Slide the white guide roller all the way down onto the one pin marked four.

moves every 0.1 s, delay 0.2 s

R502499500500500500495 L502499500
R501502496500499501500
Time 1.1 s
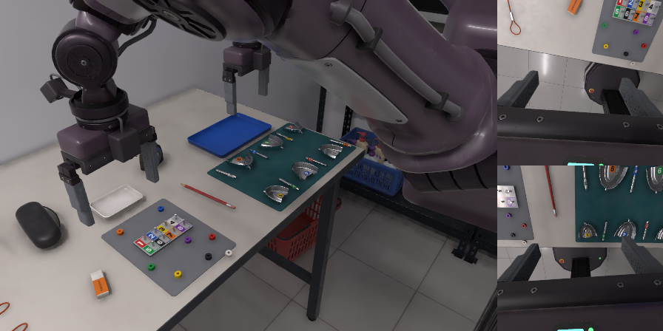C533 R499589448500600500557500582110e570505469 L453588362500600500557500582110e497498303

R500506491500497502483
R498511484501495503500
R496515476501494504468
R495520469501492505500
R494523464502490505480
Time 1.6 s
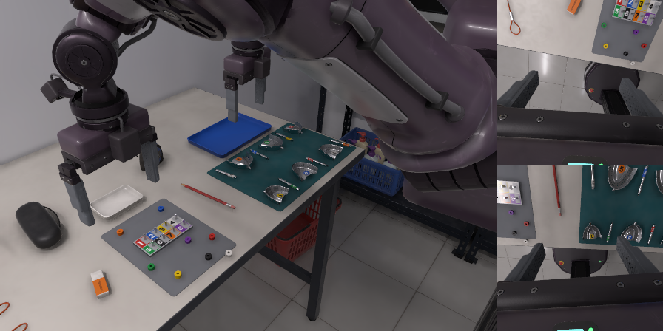C533 R498593443497600501553501585090e569507469 L453588362500600500557500582110e497498303

R493524462502489506500e482509487
R493524461502489506483e482508485
R494524462502489506500e481511484
R493525462502489506486e481513483
R493526462501489507500e481514481
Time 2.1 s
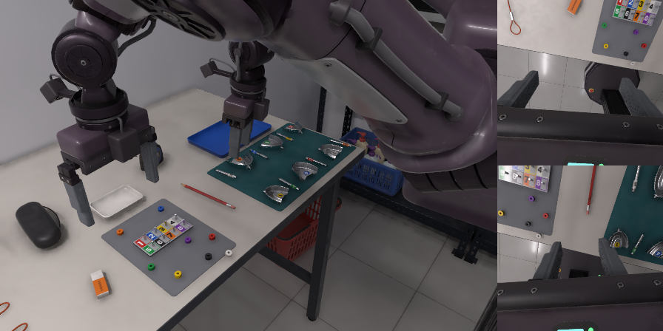C533 R494606422486599503535502594047e561511464 L453587362500600500557500582110e497498303

R493527463501489507500
R494528465501489506500
R494530467502489506500e481532485
R495530472502490506500e484541492
R497529479501492505500e489542496
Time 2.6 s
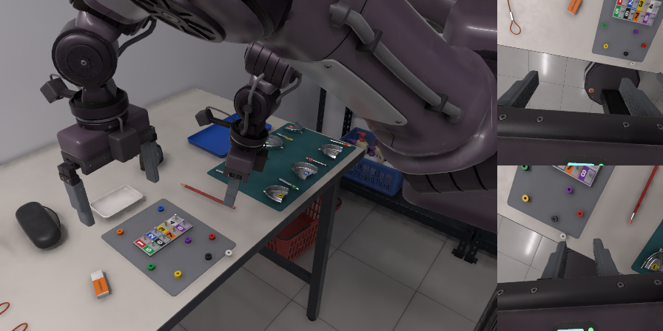C533 R489621402475597502514502599035e551519453 L453587362500600500557500582110e497498303

R498526487501493505500e494535499
R499521492501494504500e497528500
R501515495500496503500e498521501
R501510498500497502500
R501505500
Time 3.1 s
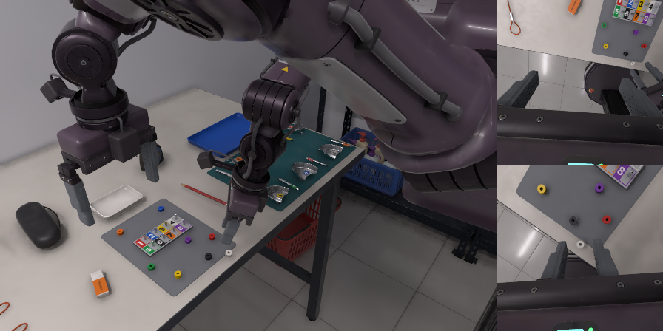C533 R488636393467594500500500600035e546539451 L453588362500600500557500582110e497498303

hold
hold
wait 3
R503499501
hold
hold
